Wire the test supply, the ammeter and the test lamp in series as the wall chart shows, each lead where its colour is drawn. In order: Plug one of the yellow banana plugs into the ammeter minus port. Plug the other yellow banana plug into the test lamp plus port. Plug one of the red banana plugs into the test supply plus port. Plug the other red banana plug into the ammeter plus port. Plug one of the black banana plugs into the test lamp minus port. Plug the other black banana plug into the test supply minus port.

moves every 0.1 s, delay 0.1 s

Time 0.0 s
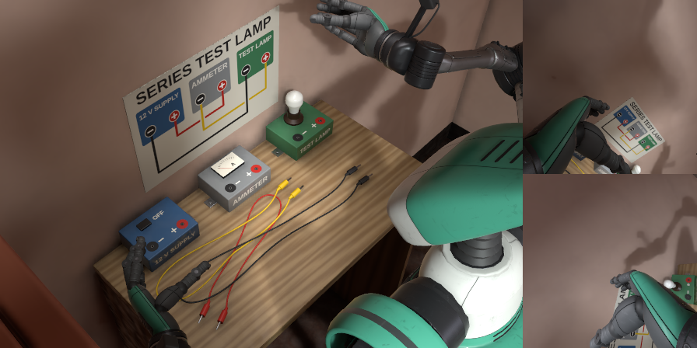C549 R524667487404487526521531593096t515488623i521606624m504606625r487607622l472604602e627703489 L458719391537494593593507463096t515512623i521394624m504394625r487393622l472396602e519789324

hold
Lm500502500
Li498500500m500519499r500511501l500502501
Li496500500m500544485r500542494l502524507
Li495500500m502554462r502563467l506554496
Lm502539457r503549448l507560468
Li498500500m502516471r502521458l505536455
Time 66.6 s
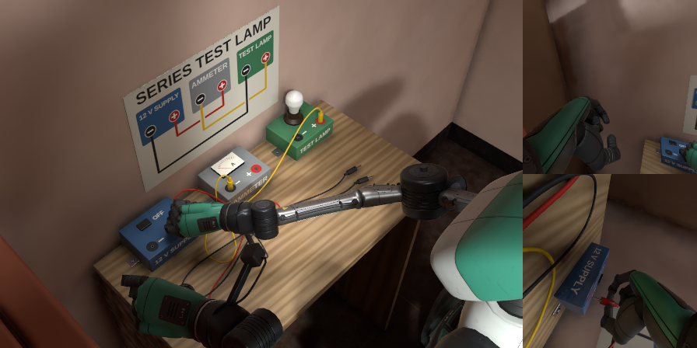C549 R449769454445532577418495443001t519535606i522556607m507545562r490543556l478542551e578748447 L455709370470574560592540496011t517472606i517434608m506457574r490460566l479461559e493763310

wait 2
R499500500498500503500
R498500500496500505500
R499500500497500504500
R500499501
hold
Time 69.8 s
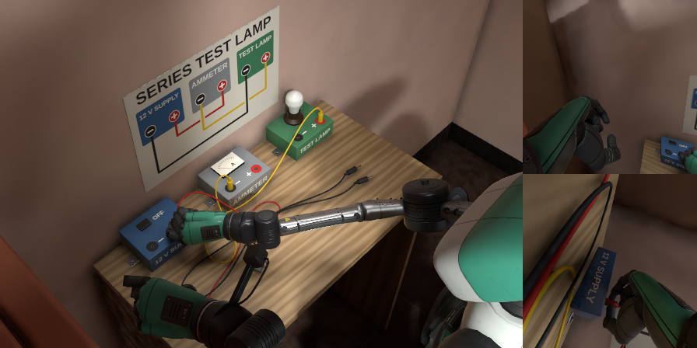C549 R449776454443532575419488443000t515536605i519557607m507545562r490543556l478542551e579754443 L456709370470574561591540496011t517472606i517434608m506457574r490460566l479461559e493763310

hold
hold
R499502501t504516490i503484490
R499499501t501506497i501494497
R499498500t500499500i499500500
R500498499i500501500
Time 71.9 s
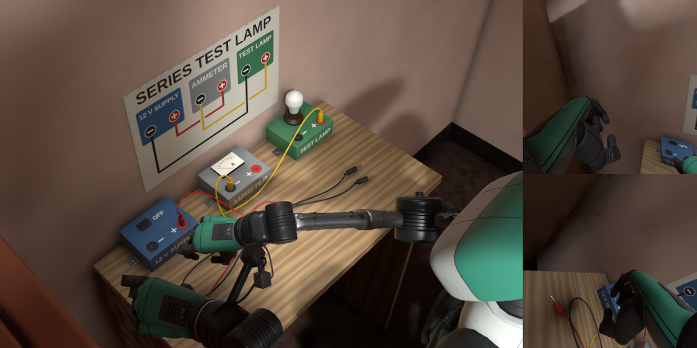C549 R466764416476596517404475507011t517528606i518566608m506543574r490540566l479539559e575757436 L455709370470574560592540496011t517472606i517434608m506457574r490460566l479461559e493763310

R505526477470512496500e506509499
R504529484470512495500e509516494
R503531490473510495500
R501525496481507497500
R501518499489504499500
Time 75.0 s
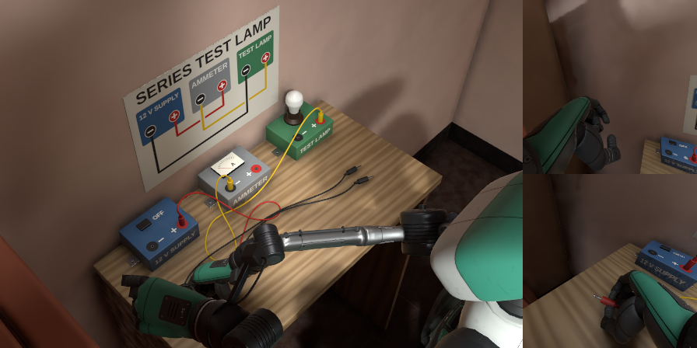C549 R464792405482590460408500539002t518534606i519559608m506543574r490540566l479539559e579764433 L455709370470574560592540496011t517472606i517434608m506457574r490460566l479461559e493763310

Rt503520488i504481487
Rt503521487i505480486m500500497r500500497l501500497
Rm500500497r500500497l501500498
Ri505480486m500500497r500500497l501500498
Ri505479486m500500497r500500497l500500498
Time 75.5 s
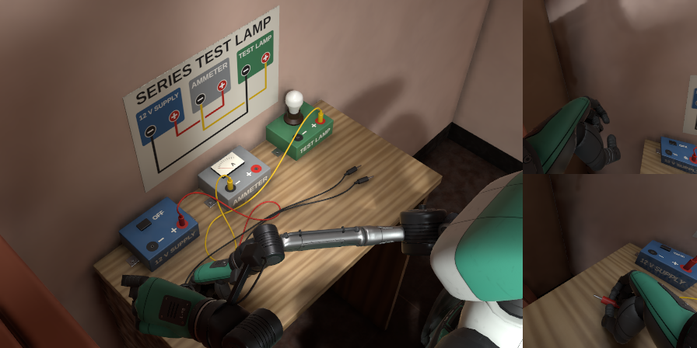C549 R464792405482590460408500539000t518537605i518558607m506543570r490540562l479540556e579764433 L455709370470574560592540496011t517472606i517434608m506457574r490460566l479461559e493763310

Rt503521487m500500497r500500497l500500498
hold
R501499499m500500497r500501497l500501498
R501489499
R500474500502499500500
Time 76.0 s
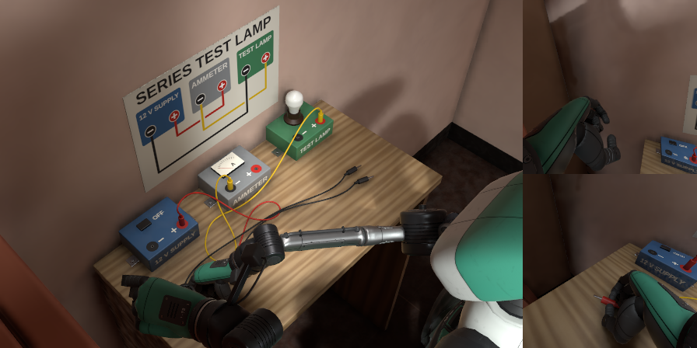C549 R465792405483590460408500539000t517537605i518558608m506543566r490540558l479540553e579764433 L455709370470574560592540496011t517472606i517434608m506457574r490460566l479461559e493763310

R501455504509496501500t503518489i504481488m500501498r499501499l500501498
R504443509517492502500t502514492i503485491r499501498
R511445522524488502500t502515491i503484490
R519455535528487502500t503518489i504482488m500501499r500502499e507473532
R526471547529486503500t503520487i504480486e520480537
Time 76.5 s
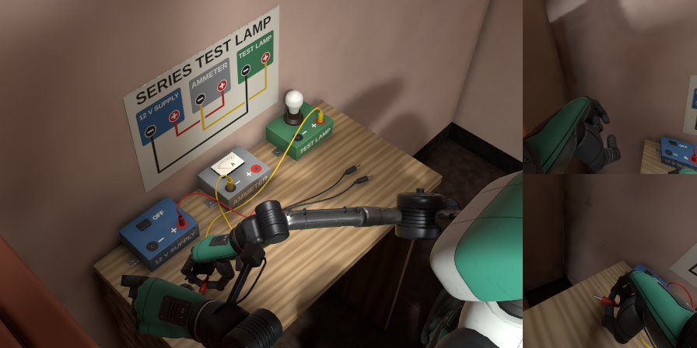C549 R467771410483596479405490529000t518536606i519558608m506544563r490542556l478542551e576755439 L455709370470574561592540496011t517472606i517434608m506457574r490460566l479461559e493763310

R529484553529486503500t503522486i504478485e531487537
R531492556529486502500
R532495556530486502500
R532495556530486502500i505478484
R531495556529486502500
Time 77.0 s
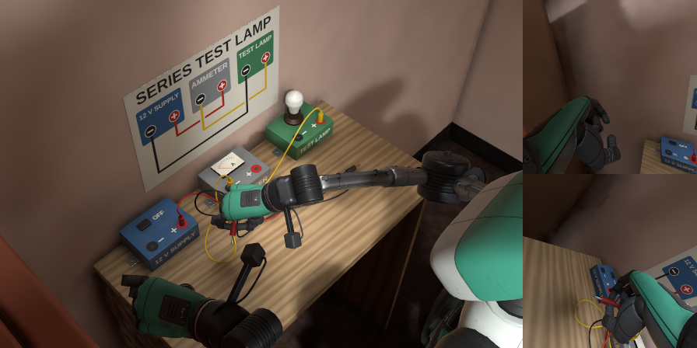C549 R482762439477593527403478495000t517537606i519557608m506545562r490543555l478542550e592748458 L455709370470574561592540496011t517472606i517434608m506457574r490460566l479461559e493763310

R531495556529486503500t503520487i504480486
R530496557529486503500t503516490i504483489l500501500e552487519
R524498559529486502500t502512493i503487492m500501499r500501499l500501499e547485514
R515500560529487502500t501510495i502489494e537487508
R499505556527487503500t501511494i502488493l501500500
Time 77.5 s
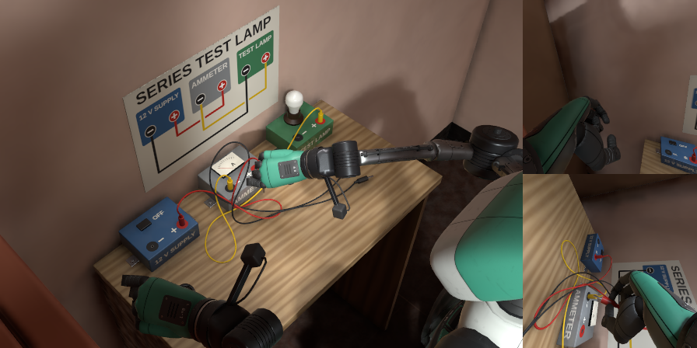C549 R496758471461566564410485460000t518536606i518557608m506545562r490544555l478542550e618742469 L455709370470574561592540496011t517472606i517434608m506457574r490460566l479461559e493763310

R487508548524488502500t502514492i503486491m500499501r500499501
R483508533516492501500t503516491i504484490
R486505519508497501500t503518489i504482488
R490503509503499501500t503520487i504480486
R494502505i504481487
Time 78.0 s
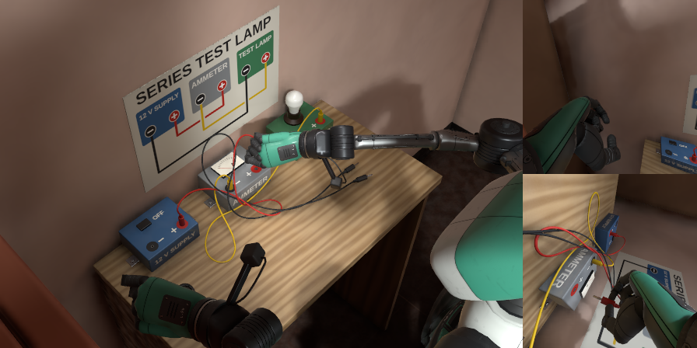C549 R491760493448540575418500443000t517536606i518557608m506545562r490543556l478542550e620739469 L455709370470574560592540496011t517472606i517434608m506457574r490460566l479461559e493763310

Rt502516491i503484490m500501499r499501499
Rt502511494i502488493
Ri502489494
Rm500499501
Rl500500501
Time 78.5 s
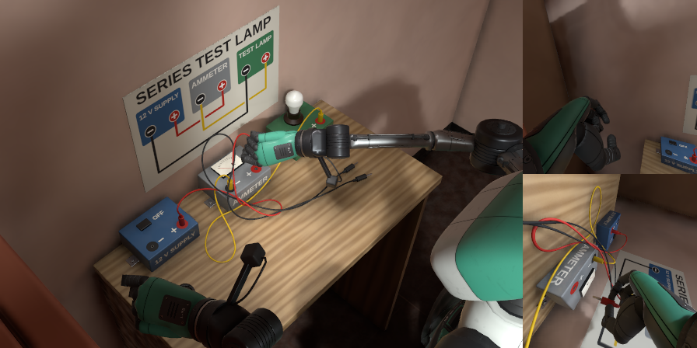C549 R490761494447539576418500443001t518536606i520557608m506546561r490544555l478542550e618740469 L455709370470574560592540496011t517472606i517434608m506457574r490460566l479461559e493763310

hold
hold
Rr500500501
hold
hold
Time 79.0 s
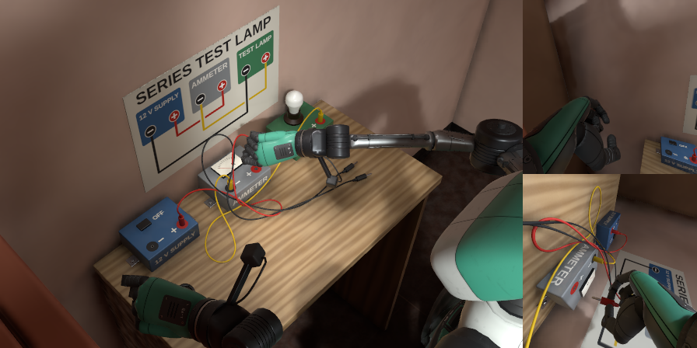C549 R490761494447539576418500443000t518536606i521557608m506545562r489544555l478542551e618740469 L455709370470574560592540496011t517472606i517434608m506457574r490460566l479461559e493763310

hold
hold
hold
hold
R501507500500500505500
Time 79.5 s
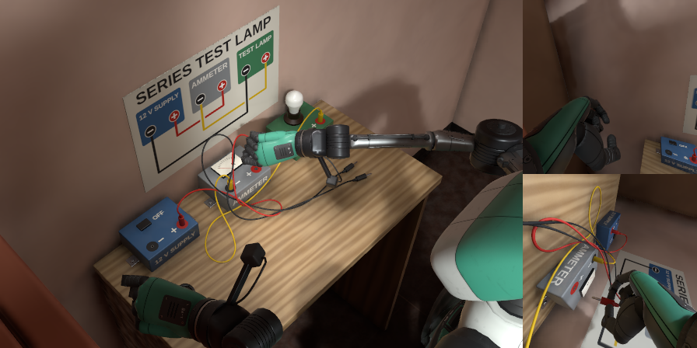C549 R490761494447539576418500443000t518536606i521557608m506545562r490544556l478542551e618740469 L455709370470574560592540496011t517472606i517434608m506457574r490460566l479461559e493763310

R502514499499500509500
R503517499499500509500i500488493
R502514499499500507500i499489493
R501512500500500504500
R500508500t504511494
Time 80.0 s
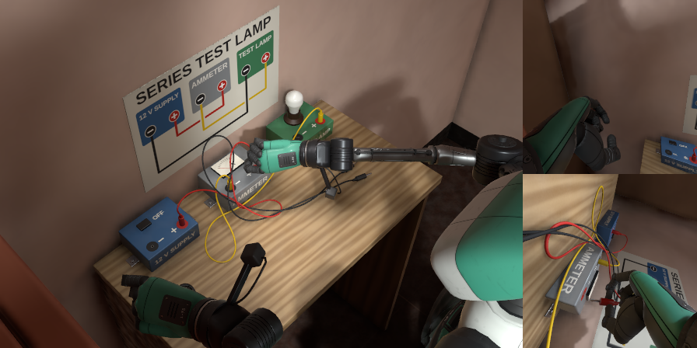C549 R490767494443534575419490443000t517536606i524557608m506545562r490544556l478542551e621749466 L455709370470574560592540496011t517472606i517434608m506457574r490460566l479461559e493763310

R500504500i502490495
hold
hold
hold
hold
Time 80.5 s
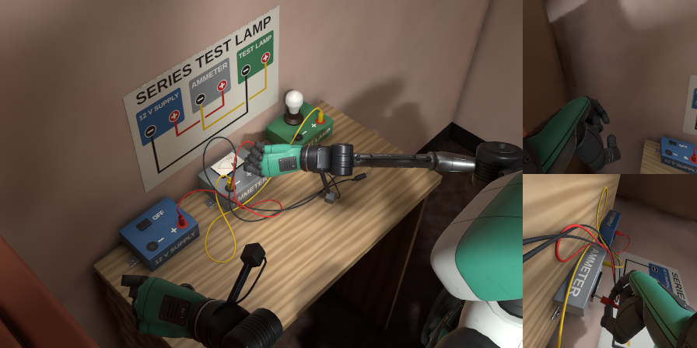C549 R490769494443533575419489443000t519536606i518557608m506545562r490544556l478542551e621751465 L455709370470574560592540496011t517472606i517434608m506457574r490460566l479461559e493763310

hold
R500499499
hold
hold
hold
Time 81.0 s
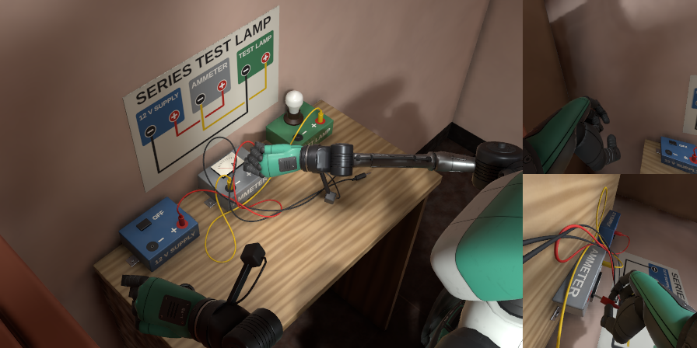C549 R490769494443533575419489443000t519536606i518557608m506545562r490544556l478542551e621751465 L455709370470574560592540496011t517472606i517434608m506457574r490460566l479461559e493763310

hold
hold
hold
R501500501503500496500
R503501502505500493500
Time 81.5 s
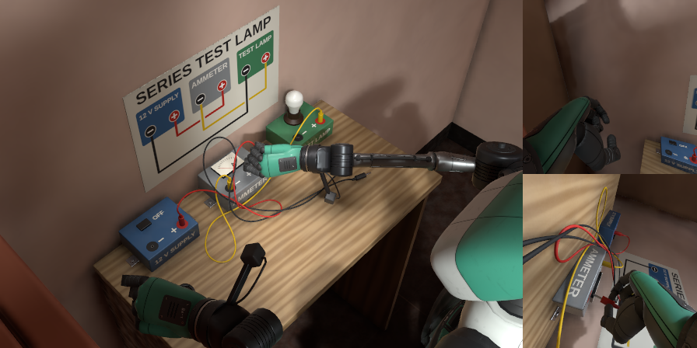C549 R490769494443533575419489443000t519536606i518557608m506545562r490544556l478542551e621751465 L455709370470574560592540496011t517472606i517434608m506457574r490460566l479461559e493763310

R503501502504500494500t500512493i502488493
Rt500511494i502489494
hold
hold
hold
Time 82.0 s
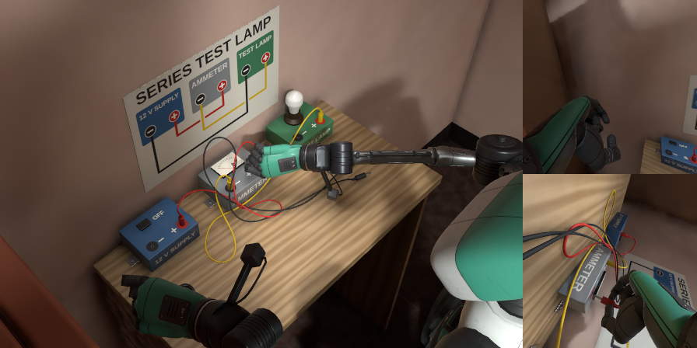C549 R491769494445533577418498442000t518536606i518557608m506545562r490544556l478542551e621748466 L455709370470574560592540496011t517472606i517434608m506457574r490460566l479461559e493763310

hold
hold
hold
R499499499
R498500498
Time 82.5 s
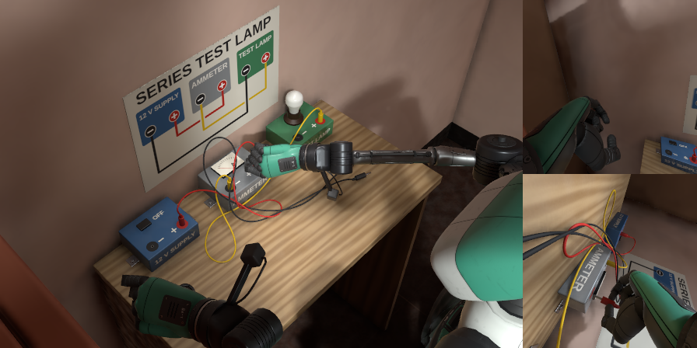C549 R491769495445533577418498442000t518536606i518557608m506545562r490544556l478542551e621748466 L455709370470574560592540496011t517472606i517434608m506457574r490460566l479461559e493763310

R499502498
R500505499
R499507499
R499507499
R499507500
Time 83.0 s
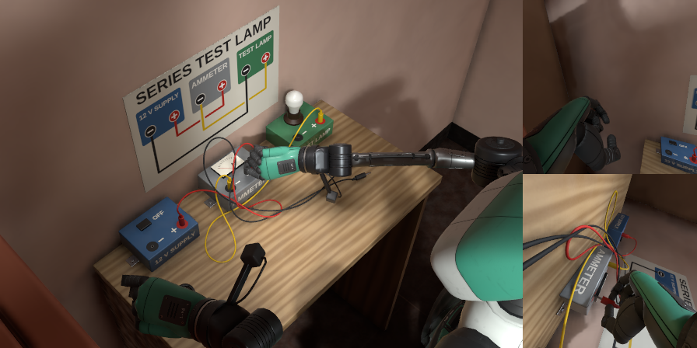C549 R490771494445533577418498442000t518536606i518557608m506545562r490544556l478542551e620749466 L455709370470574560592540496011t517472606i517434608m506457574r490460566l479461559e493763310

R499509500t502512494i502488493
R499509501t503514492i503486491
R500509501t504516491i504484490
Rt504519489i504482489
Rt504521487i504481487
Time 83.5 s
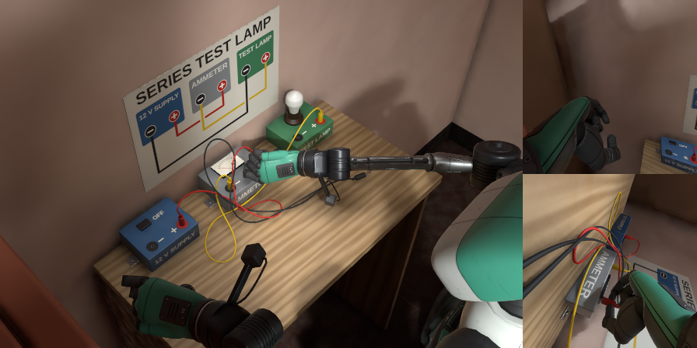C549 R490774494445533577418497442000t516536605i518557608m506545562r490544556l478542551e620751465 L455709370470574561592540496011t517472606i517434608m506457574r490460566l479461559e493763310

Rt505522485i505479485
hold
hold
hold
hold
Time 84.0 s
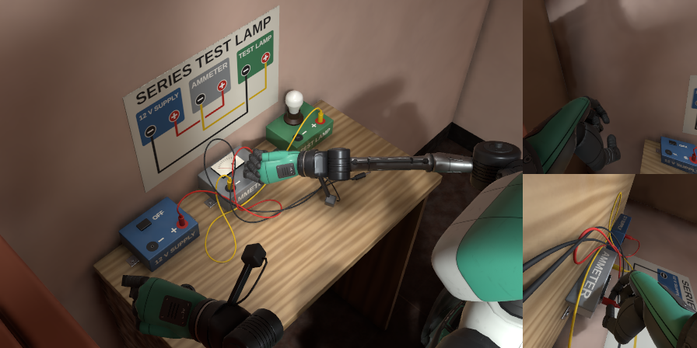C549 R490774494445533577418497442000t516536605i518557608m506545562r490544556l478542551e620751465 L455709370470574561592540496011t517472606i517434608m506457574r490460566l479461559e493763310

hold
hold
hold
hold
hold
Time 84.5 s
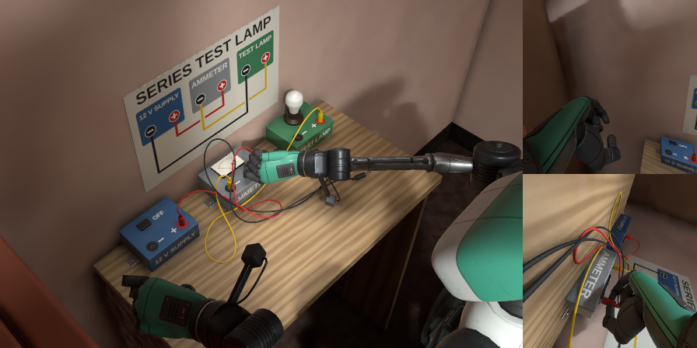C549 R490774494445533577418498442000t516536605i518557608m506545562r490544556l478542551e620751465 L455709370470574561592540496011t517472606i517434608m506457574r490460566l479461559e493763310

R500507501
R501510501
R501513501
R501516501
R501517501
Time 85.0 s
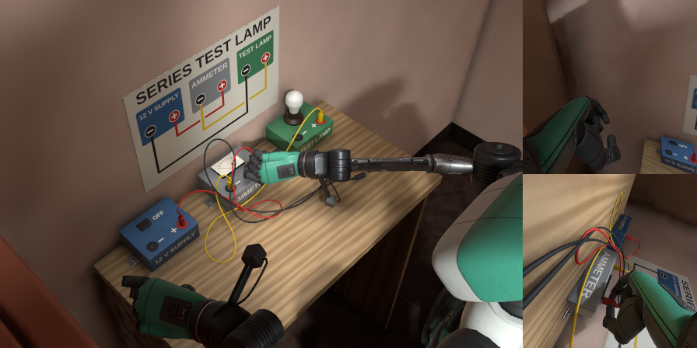C549 R490774494444532577419497442000t516537605i518557608m506545562r490544556l478542551e620751465 L456709370470574561591540496011t517472606i517434608m506457574r490460566l479461559e493763310

R500514502
R501511502
R501509502
R500508501
hold
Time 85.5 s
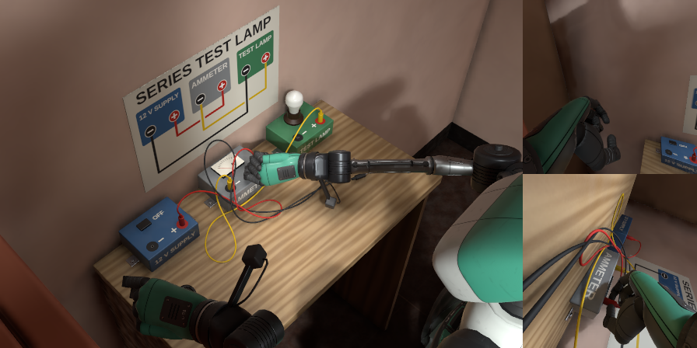C549 R490775494444533576419497442000t515537605i518557608m506545562r490544556l478542551e620752464 L456709370470574561592540496011t517472606i517434608m506457574r490460566l479461559e493763310

hold
R501504502t502512494i502488493
R501500501t499500500i500499500
R501499501t500499500i500501500
R501499500t500498500i500501500
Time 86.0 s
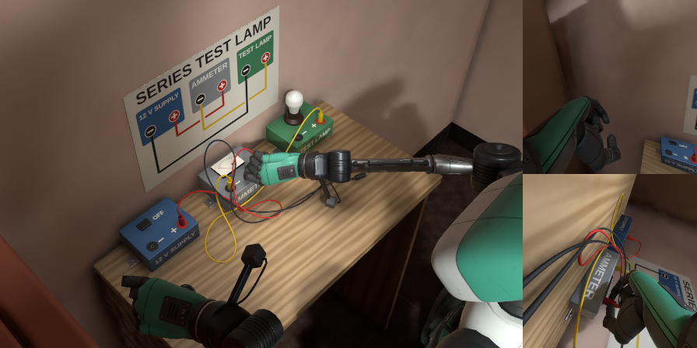C549 R490775494445533576418497442000t516536606i518558608m506545562r490544556l478542551e620752465 L455709370470574561592540496011t517472606i517434608m506457574r490460566l479461559e493763310

R505498495t500498500i500501499
R511496487t500497500i500502500
R522493476497502501500t500494501i499506499m500499504r500498503l501498502
R533488469494504502500t501496501m500499506r500499503l500499502
R545479475488507503500t502497500m500500507r500498506l500499504e542497500
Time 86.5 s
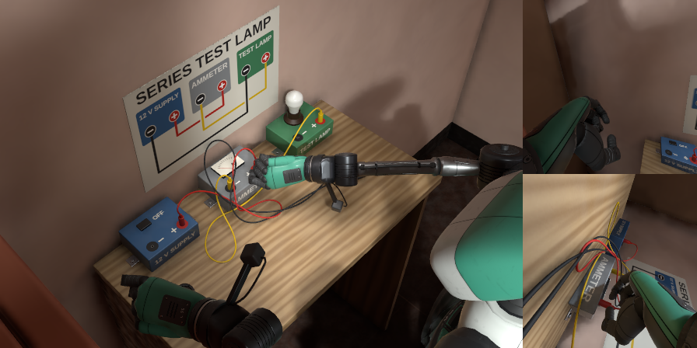C549 R495774488446534577418496443007t515531606i518562608m506544563r490543557l478542552e625753464 L455709370470574560592540496011t517472606i517434608m506457574r490460566l479461559e493763310

R553469487482510505500i500501500m500500506r500500504l500499503e548484502
R555463503479512505500m500500505r500501503l501497504
R554460514479512505500m500500504r500500502l501499504
R553459519479512505500m500500502r500500502l501499503
R553458520479512506500m500500501
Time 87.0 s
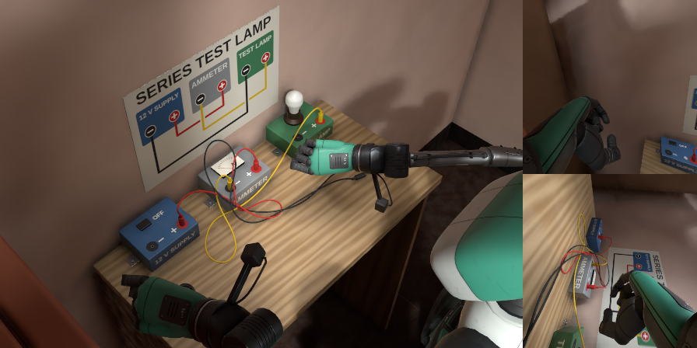C549 R522759484455553572411475462011t517528606i518566607m506544573r490542563l478539558e650744464 L455709370470574561592540496011t517472606i517434608m506457574r490460566l479461559e493763310

R552458520479512506500r500499501l500500501
R549461520480511505500
R539468516484509504500r500499501
R527477511489507503500
R514488506494504501500r500499501
